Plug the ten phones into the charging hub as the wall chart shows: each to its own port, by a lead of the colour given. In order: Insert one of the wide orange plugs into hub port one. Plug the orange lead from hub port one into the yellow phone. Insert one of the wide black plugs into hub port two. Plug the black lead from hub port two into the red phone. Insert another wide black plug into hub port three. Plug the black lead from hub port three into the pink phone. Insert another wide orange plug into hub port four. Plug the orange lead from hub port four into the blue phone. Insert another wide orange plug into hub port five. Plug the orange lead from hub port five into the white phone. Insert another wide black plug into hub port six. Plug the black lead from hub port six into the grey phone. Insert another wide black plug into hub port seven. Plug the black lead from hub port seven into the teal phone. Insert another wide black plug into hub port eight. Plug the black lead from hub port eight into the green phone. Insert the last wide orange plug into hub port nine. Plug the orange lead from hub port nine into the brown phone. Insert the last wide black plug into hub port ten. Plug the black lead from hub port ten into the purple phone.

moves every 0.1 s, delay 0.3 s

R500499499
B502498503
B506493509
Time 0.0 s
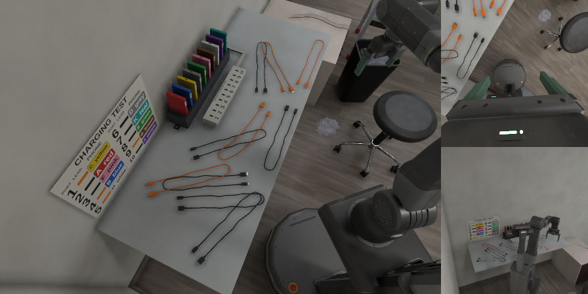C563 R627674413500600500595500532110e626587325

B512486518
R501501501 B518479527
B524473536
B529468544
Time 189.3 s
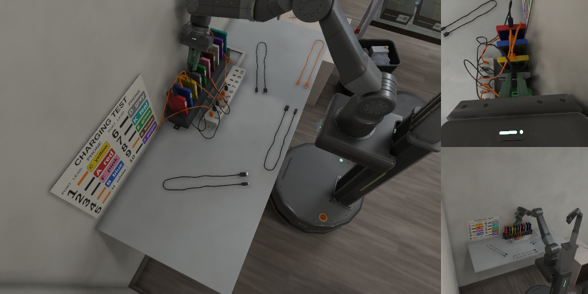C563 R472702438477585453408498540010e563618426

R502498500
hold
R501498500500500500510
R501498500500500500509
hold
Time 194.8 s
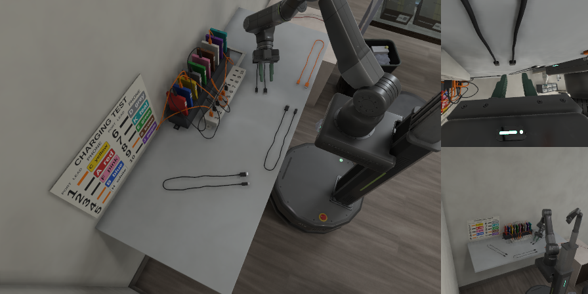C563 R551736453505550414600500506031e575627461

R501512490500505500500
R500511491
R500508494
R500504496
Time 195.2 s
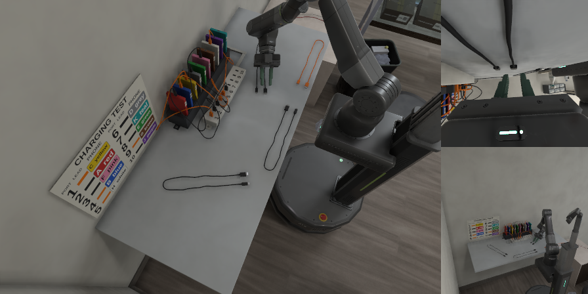C563 R551740450498550413600500497024e575628462

hold
R501500499
R501500500500500500475
hold
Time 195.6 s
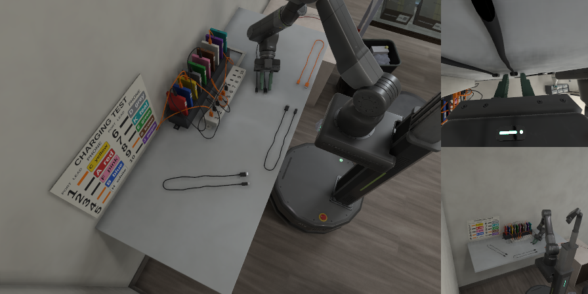C563 R551744447497550413600500496024e573630462

hold
hold
hold
hold
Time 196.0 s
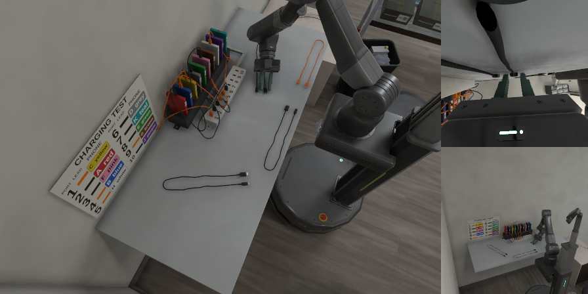C563 R551744447497550413600500496024e573630462

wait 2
R501493500
R501486501501499500500
R500480503509494501500
R500478503517488501500
R499481500525483502500
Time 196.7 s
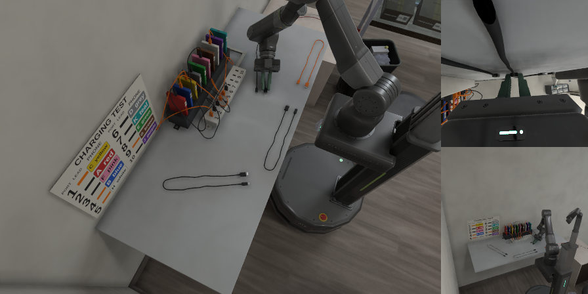C563 R551743447497550413600500496014e574629462

R497487499531480505500
R496490498532478508500
R495490498532477510500
R493491497530476513500
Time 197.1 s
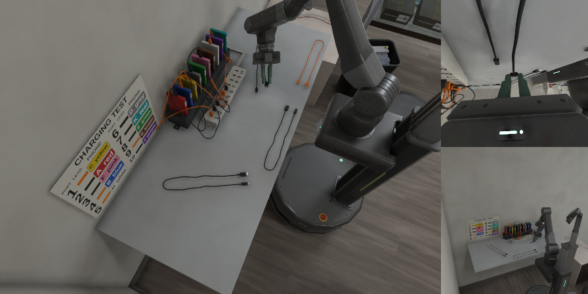C563 R551735449509569428599500512014e577616449

R492492495526474515500
R491492495521471515500
R489492494516468514500
R488492493508465509500
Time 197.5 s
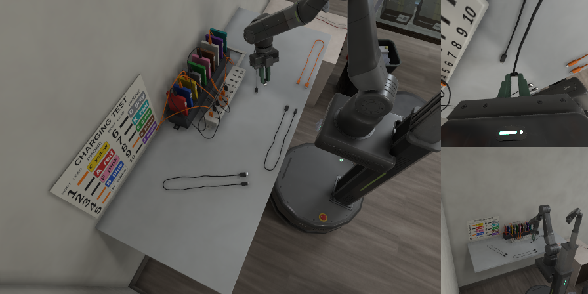C563 R548730448514595472589501546014e584602426

R488492493503462504500
R488492494500461501500
R488492493500461500500
R488493493500461500500
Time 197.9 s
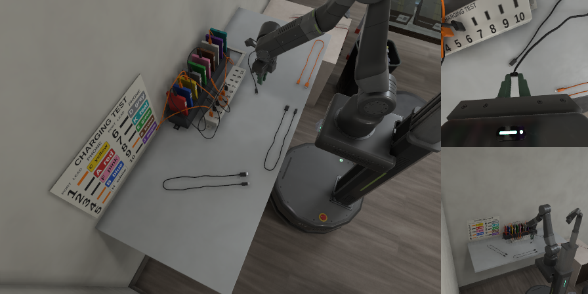C563 R543727445501600499556500583014e591596415

R488494494500461501500
R488497495498462504500
R489499497497464508500
R491502500495469511500
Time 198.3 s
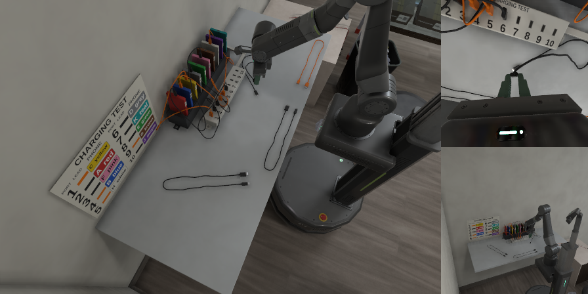C563 R537724443500600500499500600014e591596413

R493503501492473512500
R494504501490476512500
R495504501489477512500
R495505502487477512500
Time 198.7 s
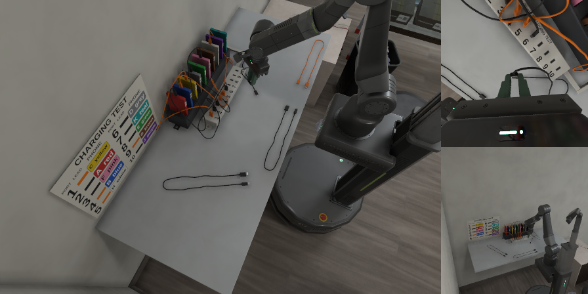C563 R532724441491599494448500585014e591596414

R494506503486477511500
R489509505488480509500
R484511507490485506500
R482510508495491503500
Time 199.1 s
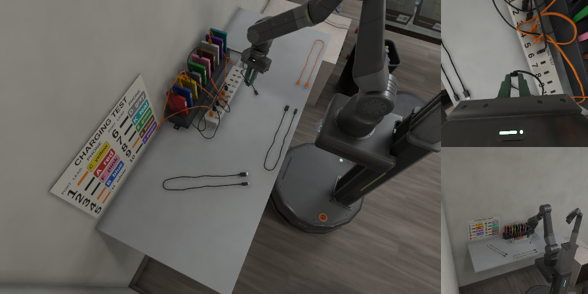C563 R529726442479594472421501562014e589598423

R483506508
R487502505500500500500
R492500503
R497500502
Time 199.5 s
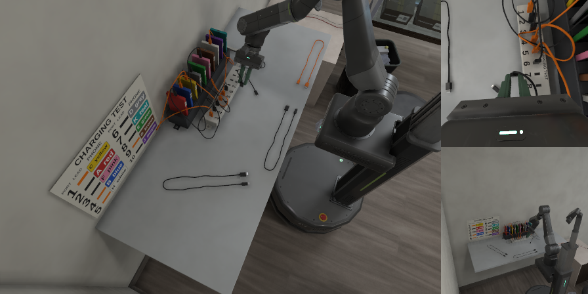C563 R522731445479586454409500542014e580607433

hold
hold
hold
hold
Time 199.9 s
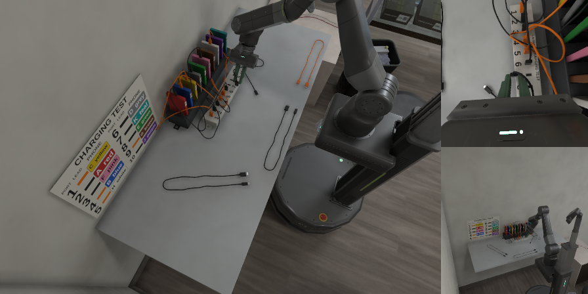C563 R518731447479586454409500542014e577609434

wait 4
R499500500
R494500502499500501500
R489501504498500502500
R487501506498500502500
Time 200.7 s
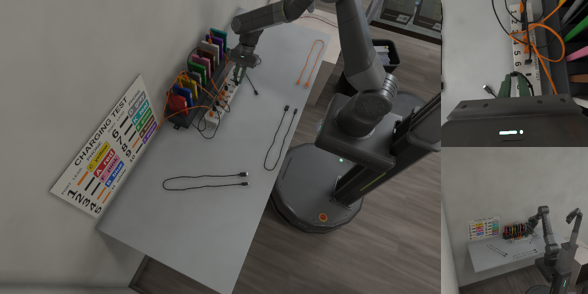C563 R518731447479586454409500542014e577609434

R487501506498500502500
R490500504
R494500503
R496501501
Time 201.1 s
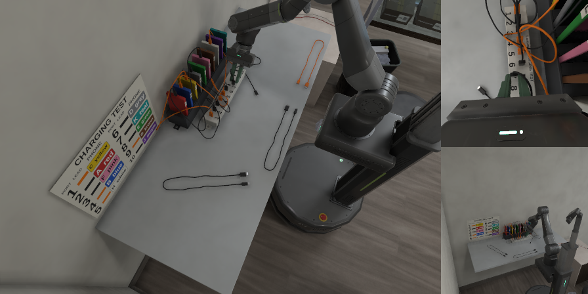C563 R514732449477585452409499541014e575612436

R498502500
R500503500
R501504500
R501506500
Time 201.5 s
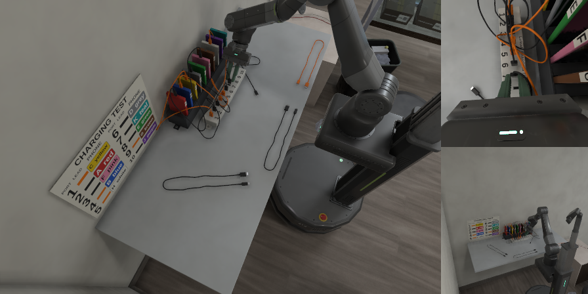C563 R510732451477584451409499541014e573614438

R501508499
R501509499
R501510499
R501509499
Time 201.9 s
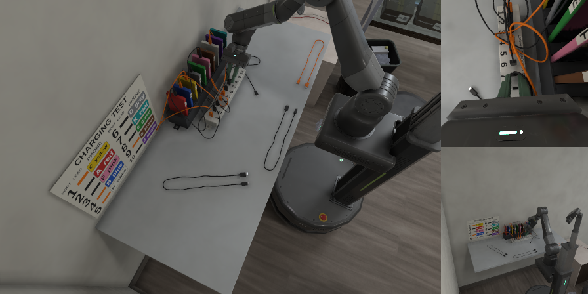C563 R510734451476584451409499541014e572615438

hold
R501502499
R501499499
R501498499
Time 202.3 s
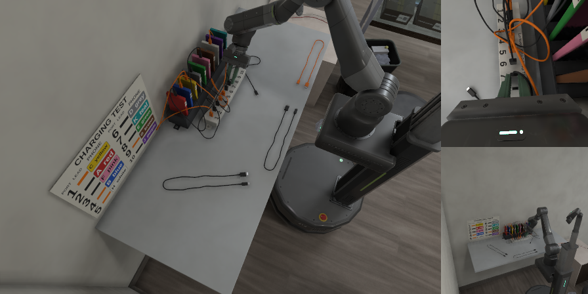C563 R510736451476583450409498542014e571616439

hold
hold
R501498499499500500510
R501498499499500500509
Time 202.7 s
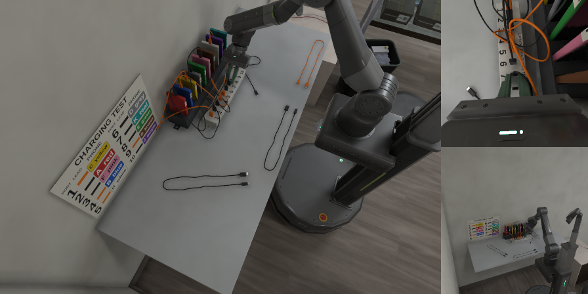C563 R510736451477584451409499542014e571616439

hold
hold
hold
hold
R501497502
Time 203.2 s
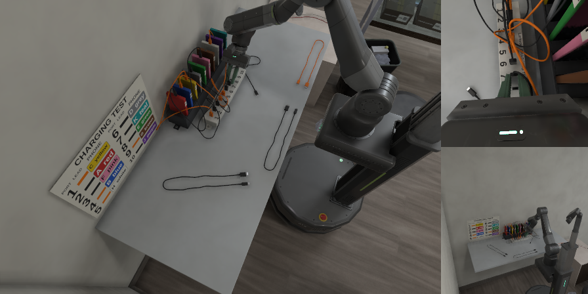C563 R510736451477584451409499542014e571616439

R503490505500500499500
R505480510504500497500
R507469515511500495500
R509465515520500492500
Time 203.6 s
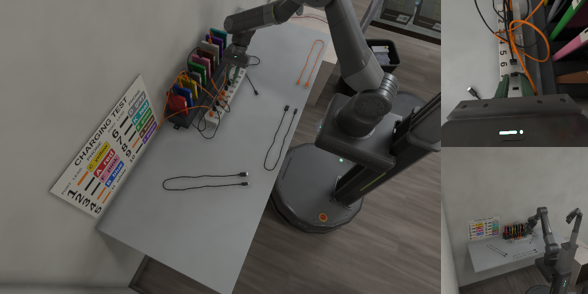C563 R510735451477584450409499542023e571616439

R511468512529500487500
R520474504530500487500
R535481494524500490500
R543488488515506493500
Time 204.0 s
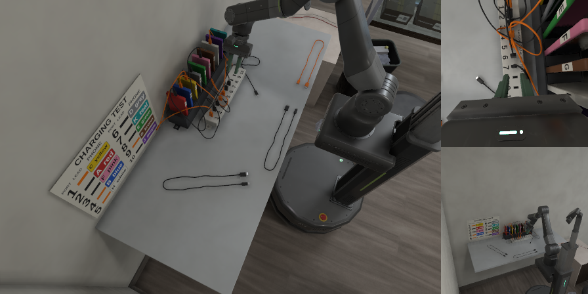C563 R513723457484592465409500542023e578608433

R539494486507518497500
R530499488502529498508
R521500491502536497500
R515500493504538495500
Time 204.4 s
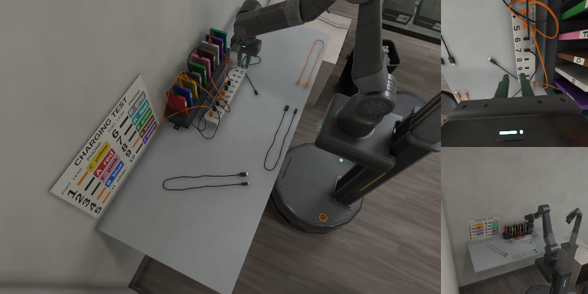C563 R526715455499600499411500545023e588598418

R513500494505538492500
R512501495505538489500
R511502495504538487500
R509504496502537486500
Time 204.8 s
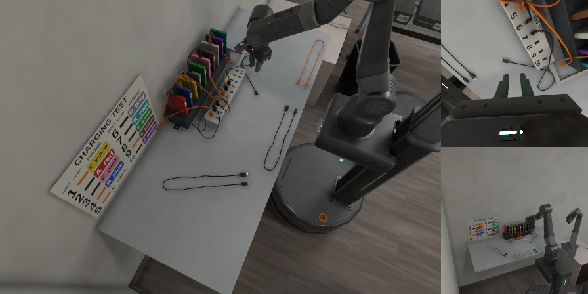C563 R536714451504600503444500583028e594595415

R507507497500537486500
R504508498498537485492
R501509499495536485500
R499510500493536485500
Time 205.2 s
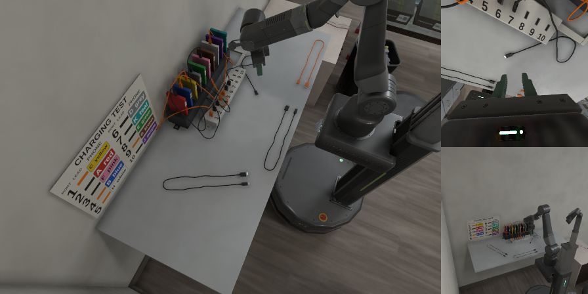C563 R541715449524597500498500600031e587598415

R498511501491536486500
R498511501489536488500
R498511500488536489500
R498513499488532491500
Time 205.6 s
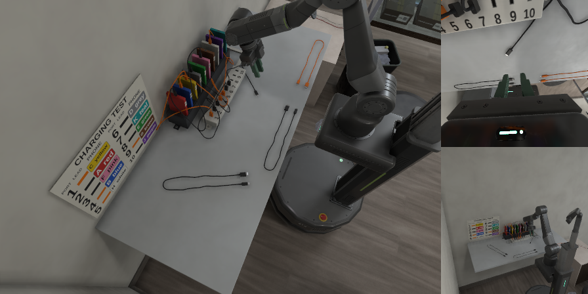C563 R541720448540589476552500585023e576607424

R498518498489526494500
R499521497492518497500
R501519495497508499500
R502515495
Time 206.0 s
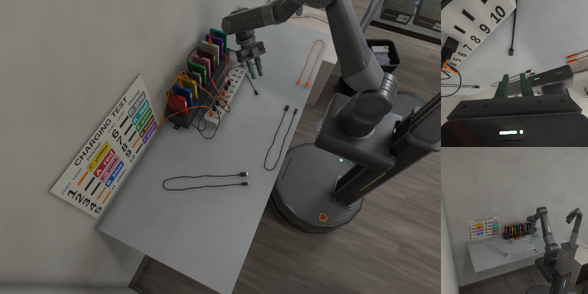C563 R539725449532575441588500547023e571616438

R502510496
R501505498
hold
hold
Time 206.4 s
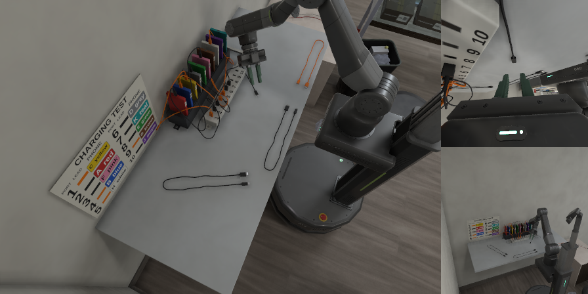C563 R539734447523569432595499532023e568621444

R501503499500500501497
R502508498500499501500
R502512497
R502514496500498500500
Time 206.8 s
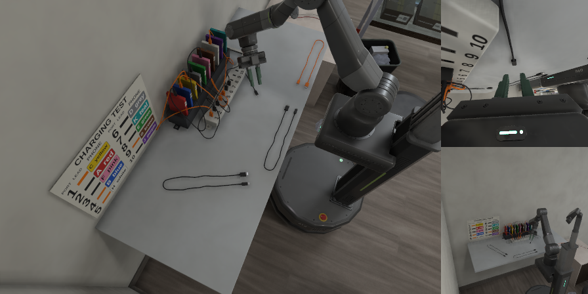C563 R539735447523570432595500532023e568622444

R502514496
R502512496
R502508497
R502504498
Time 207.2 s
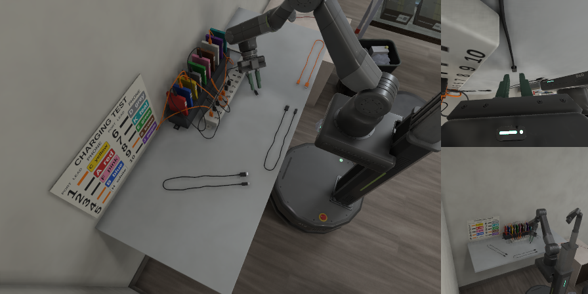C563 R540741445525569432594500534020e565625445

R501502499
hold
hold
R501499500500500500479
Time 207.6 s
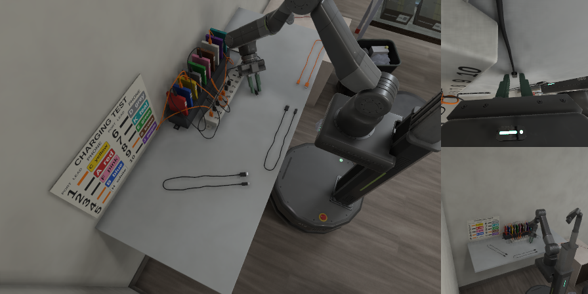C563 R540744444525570432594500534020e564627445

hold
hold
hold
hold
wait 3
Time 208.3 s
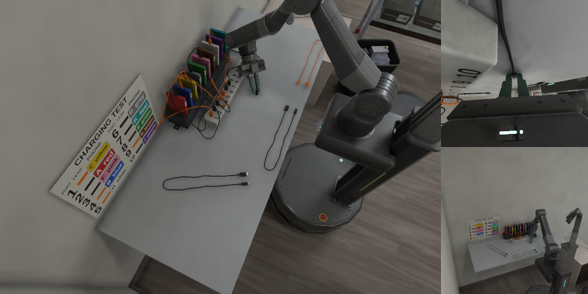C563 R540744445525569432594500534011e564627445

R500493501
R500484503501499501500
R500473505507494503500
R501464507514488506500
R504460509521482511500
R507461511526478516500
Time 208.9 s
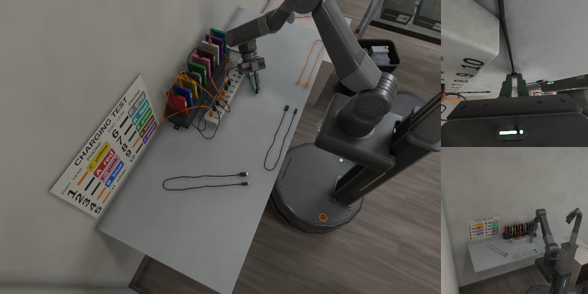C563 R540741445525570433594501535010e565625445

R508463512526476519500
R508463513523474520500
R509462514518471520500
R509461514514469519500
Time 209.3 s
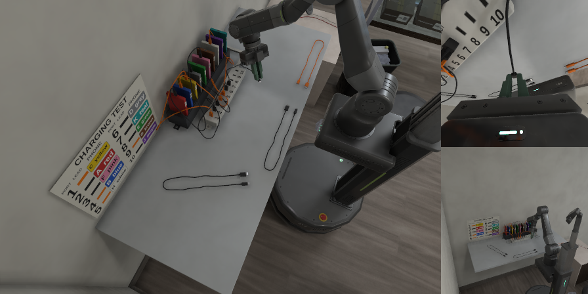C563 R542725450525590463582501557010e578606429

R509459515507465512500
R507458518503462504500
R498461523501460501500
R489466526500460500500
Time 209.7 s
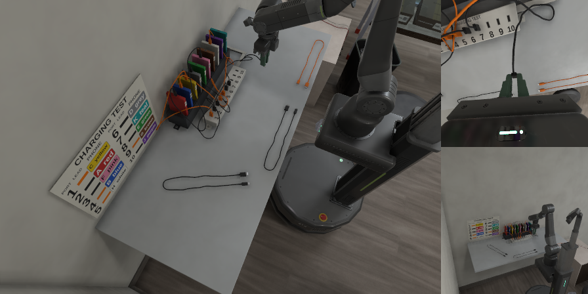C563 R545708456503600497550501587010e602591416

R478476529500460500500
R470486530499461503500
R467494528495465510500
R468498524490468517500
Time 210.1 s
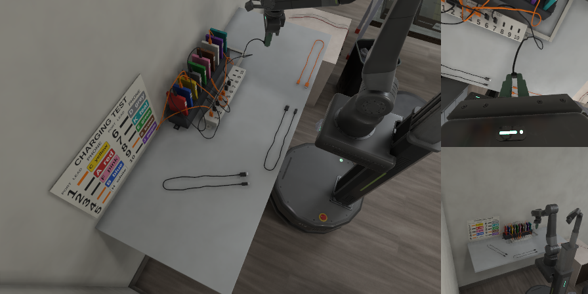C563 R545691465499600500492500600010e610589415

R470500522485471521500
R471502521480474522500
R473508518476475520500
R475514515475477518500
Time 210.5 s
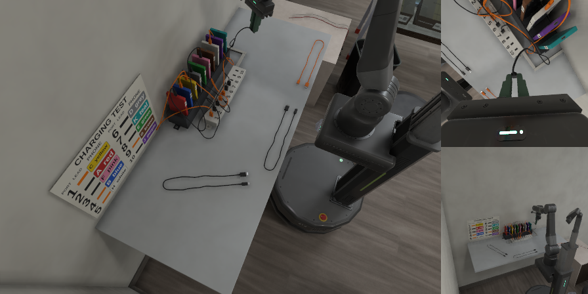C563 R531687478487599489441501581010e601594425

R476518512479482514500
R478518510486487509500
R479513507493494504500
R481507506
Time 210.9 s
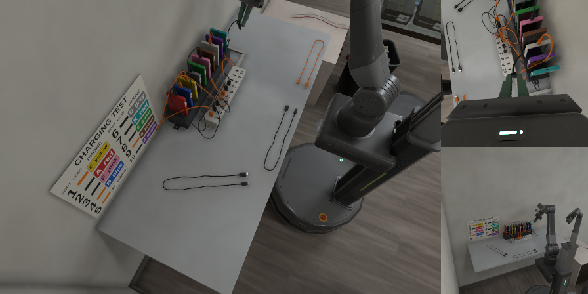C563 R519691486471582451415501552010e589607447

R486503504
R491501502500500500500
hold
R499499499
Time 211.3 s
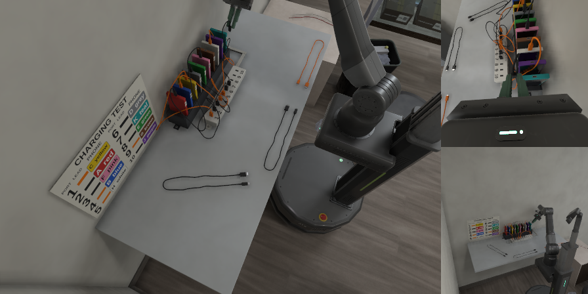C563 R509697491471572437409500541010e580621458

R500499499
hold
hold
hold
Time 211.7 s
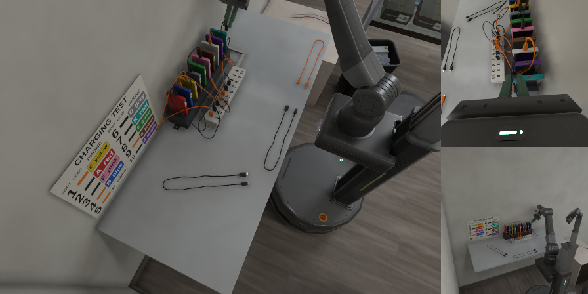C563 R507697492471572437409500541010e578623459

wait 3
R494500501500500501500
R488501504499500502500
R486502505
R487500505
R490500503500500501500
R493500501
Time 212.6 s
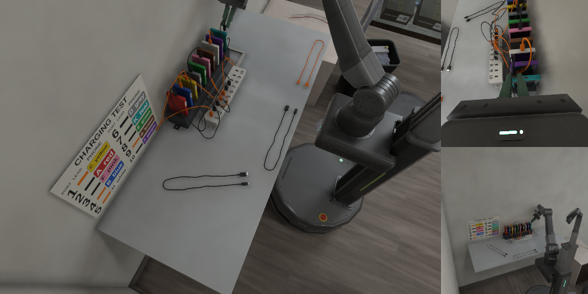C563 R504698493471571436409499541010e576625460

R496501501
R498501500
R500503499
R500504499
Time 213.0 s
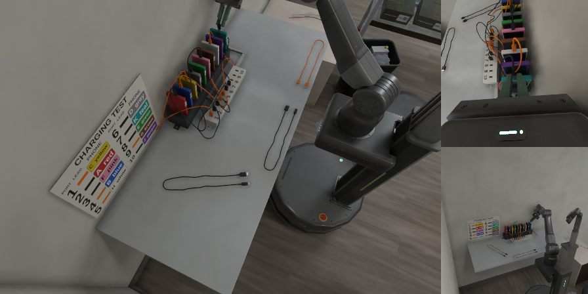C563 R499698495470571436409499541010e574630462

R500505499
R501507499
R501509499
R500511499
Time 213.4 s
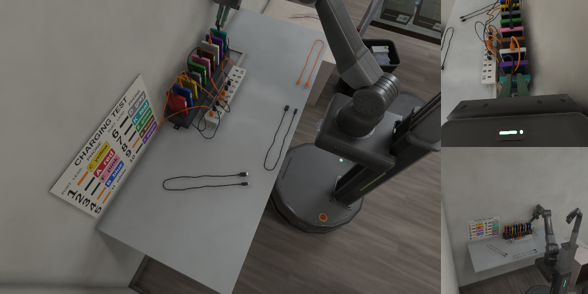C563 R498700495470571436409498541010e573631463

hold
hold
R501502498
R501499498
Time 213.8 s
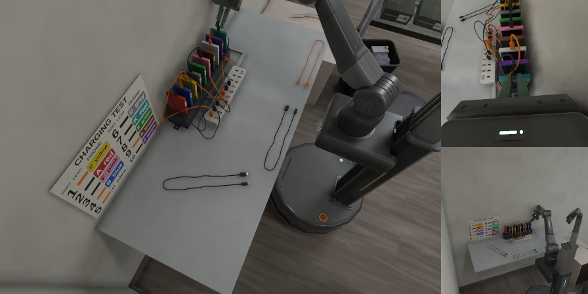C563 R498701496469570436409498541010e573632463

R501498498
hold
hold
R501498499500500500510
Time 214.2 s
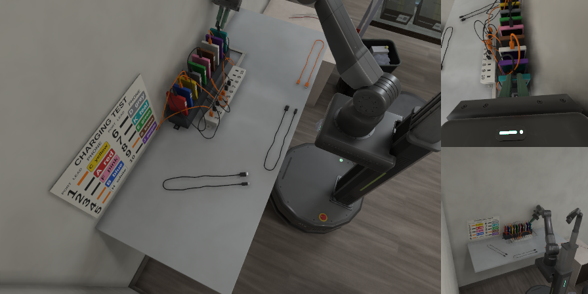C563 R498701496470570436409498541010e573632463

R501498499500500500509
hold
hold
hold
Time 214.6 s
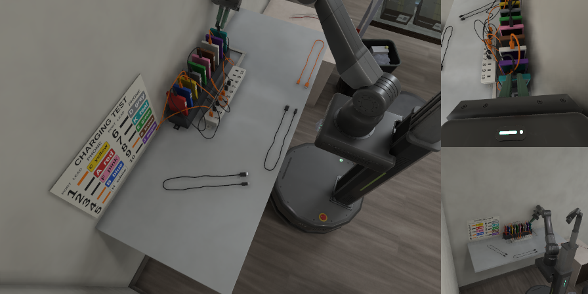C563 R498701495470571436409499541010e573631463

hold
R501496500
R504490501499500499500
R508479503500500499500
R511467506503500498500
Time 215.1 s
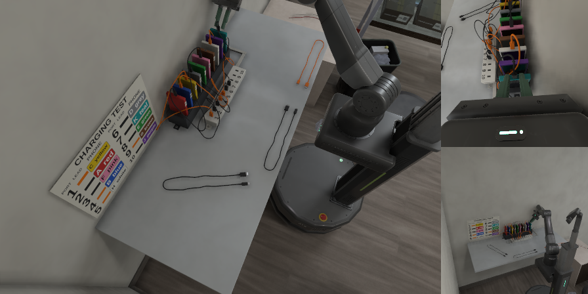C563 R498701495470571436409499541019e573631463

R519463500508501497500
R529467488512502495500
R537476474515504492500
R542489464518506491500
